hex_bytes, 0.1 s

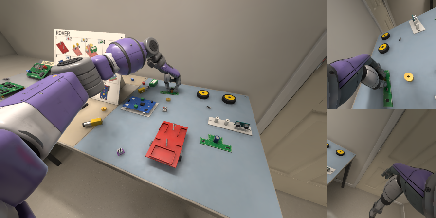R 490 74 83, 0 100 0, 52 0 85, 96, tips 15 -12 123, 21 106 124, 4 106 125, -13 107 122. L 42 320 539, 0 100 0, -99 0 -15, 10, tips 15 -35 126, 24 -59 126, 7 -60 126, -10 -40 66. Head 31 40. Camera 341, 0 64 76, 100 0 0

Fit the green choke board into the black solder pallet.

800800800800800800000800800800800800800800800800800800800800800800800800800FFF8007F280280180C8028008008008008007EC800800
